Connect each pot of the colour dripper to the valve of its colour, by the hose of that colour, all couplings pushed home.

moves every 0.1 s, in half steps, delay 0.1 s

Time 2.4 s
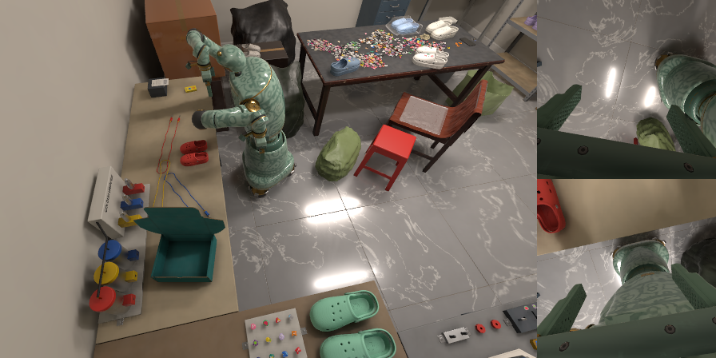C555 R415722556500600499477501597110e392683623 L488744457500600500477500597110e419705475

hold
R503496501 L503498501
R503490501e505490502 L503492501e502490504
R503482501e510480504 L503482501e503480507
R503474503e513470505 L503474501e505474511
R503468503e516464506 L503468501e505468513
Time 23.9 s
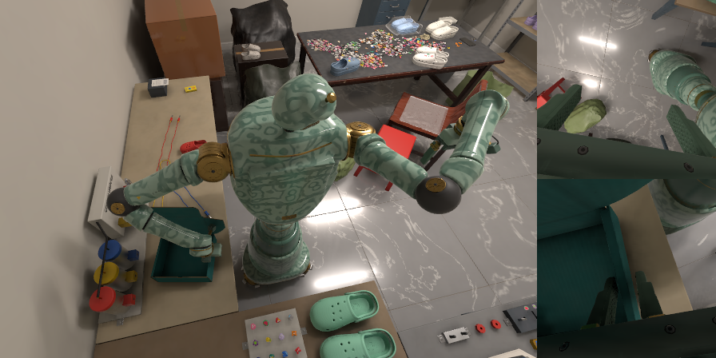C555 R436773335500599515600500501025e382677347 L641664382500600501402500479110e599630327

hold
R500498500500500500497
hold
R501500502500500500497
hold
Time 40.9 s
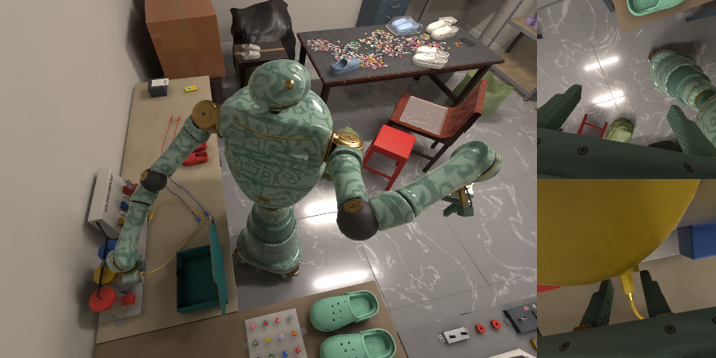C555 R364770314487599497480500598035e389694383 L612664336500600500405500532110e547630310

R515448535500492500500
R508454566502486499500
R501466592502480499500
R494480615501476497500
R489490626501472497500
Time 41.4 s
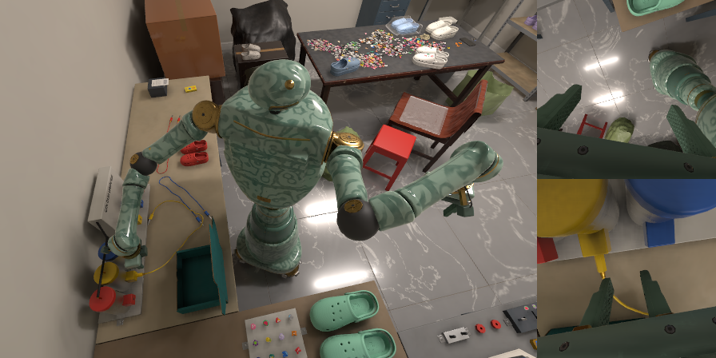C555 R366759330486599495468500595035e375687406 L612664336500600500405500532110e547630310

R487498631501472497500
R487504631501474497500
R487506631501474497500
R485508632501474497500
R485510632501474497500
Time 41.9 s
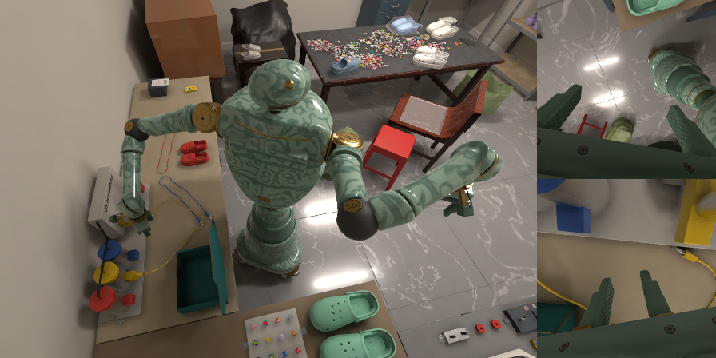C555 R363760364488599492445500584035e369671435 L612664336500600500405500532110e547630310

R484510630499472498500
R486514627500472500500
R487520620500474500500
R489528598502478499500
R493534572501484497500
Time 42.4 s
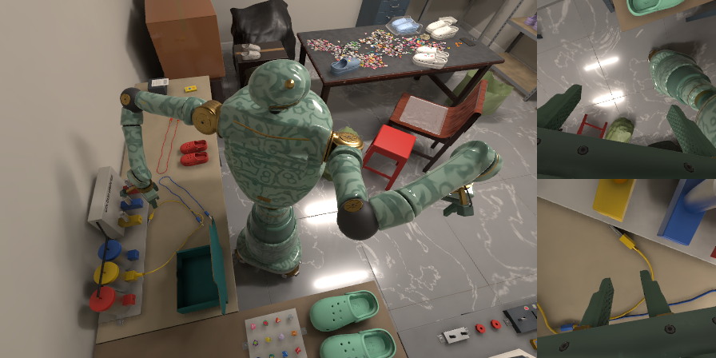C555 R360764397490599490426500567035e370653447 L612664337500600500405500532110e547630310

R496532543500490500500
R498524520500496500500
R500512506
hold
hold
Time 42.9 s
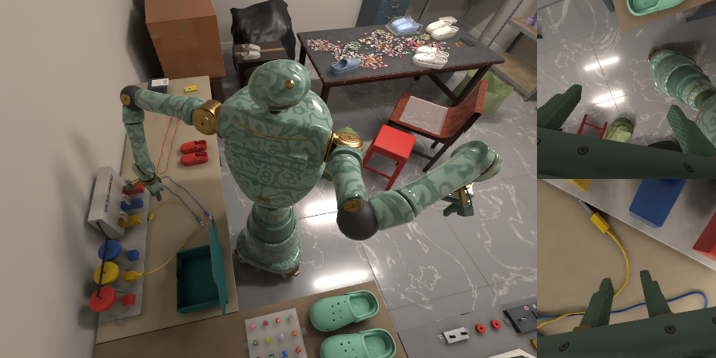C555 R359770405492599489422500562035e370654447 L612664336500600500405500532110e547630310

R500500500
R500504500500500500485
R497524497500504500500
R493546494500508500500
R494562496501508502500
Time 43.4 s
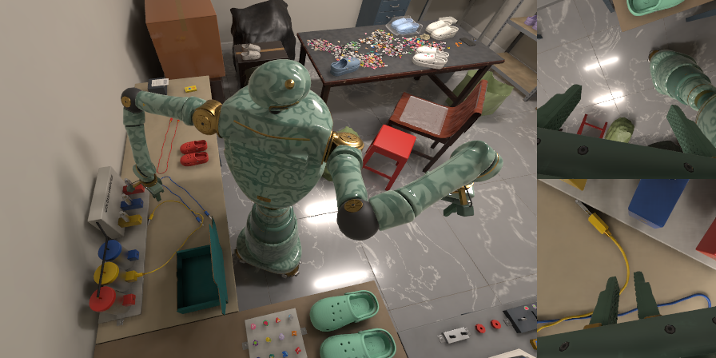C555 R358776404491599489424500565020e370659446 L612664337500600500405500532110e547630310

R497564497501506502500
R499548498
R500526500
R500510500
hold
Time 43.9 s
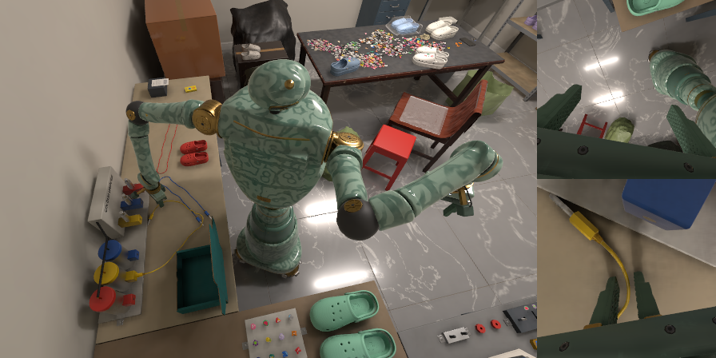C555 R358786404491599490425500567020e370669443 L612664336500600500405500532110e547630310

R500500500500500500480
hold
hold
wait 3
R504498505
R512498508
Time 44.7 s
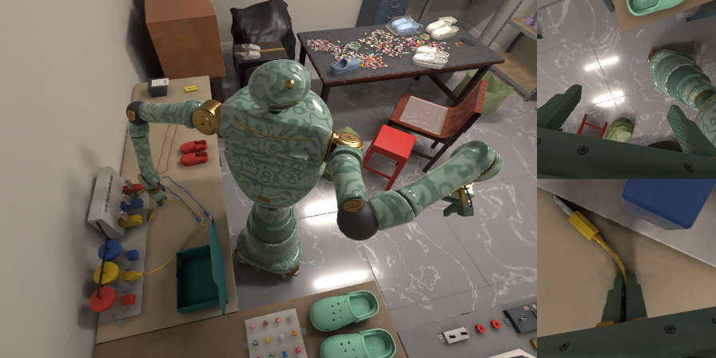C555 R358786404491599490426500567003e370669443 L612664336500600500405500532110e547630310

R524496516
R536494524
R540496529
R542498528
R533500523
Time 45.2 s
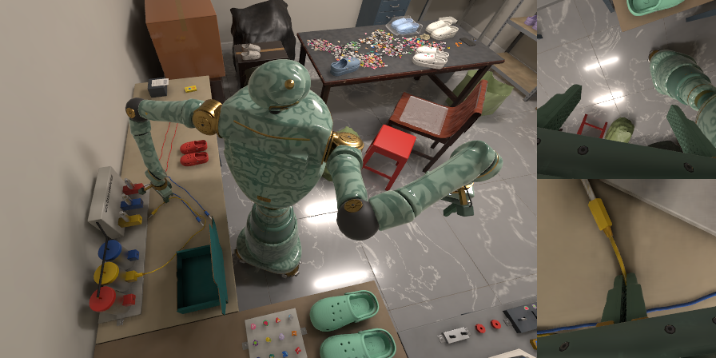C555 R367786410491599490425500567003e370666445 L612664337500600500405500532110e547630310

R521500515500500500517
R509500507
hold
hold
R500498500
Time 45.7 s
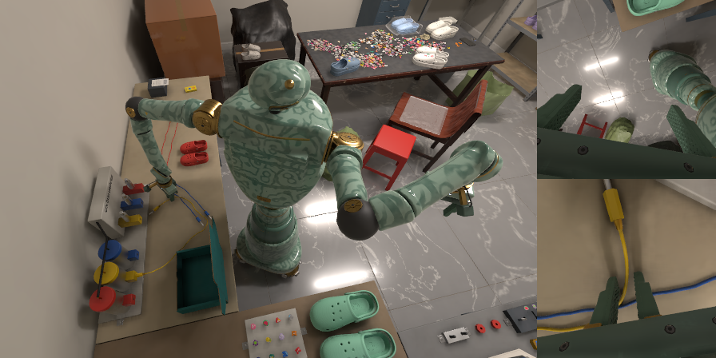C555 R370786412491599490425500567020e370665445 L612664336500600500405500532110e547630310

R500486500
R498474496500498500510
R491462484500494500500
R484456466500486500505
R474462448500478500500
